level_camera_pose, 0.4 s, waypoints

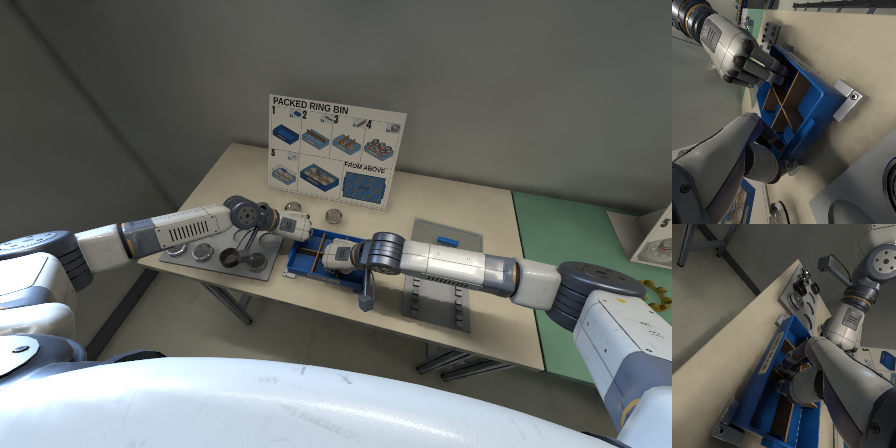R 7 640 310, 6 97 25, -97 0 26, 0, tips 15 40 124, 23 53 125, 7 53 125, -10 42 56, -22 41 51. L -98 644 424, 13 87 48, -96 0 26, 0, tips 11 -35 125, 18 -46 122, 6 -45 63, -10 -43 56, -22 -42 51. Base. Head 9 54. Camera 671, 0 81 58, 100 0 0
R502660328506597525403500526000t500500500i500500500m500500500r500500500l500500500 L475661356513587548404500526000t500500500i500500500m500500500r500500500l500500500 B500500500 E500500

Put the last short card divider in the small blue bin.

R502661328506597524403500526000t502520492i498492497m498489494r501499500l501499501 L475662356514587548404500527000t505466485i507530478m500500501l500499501
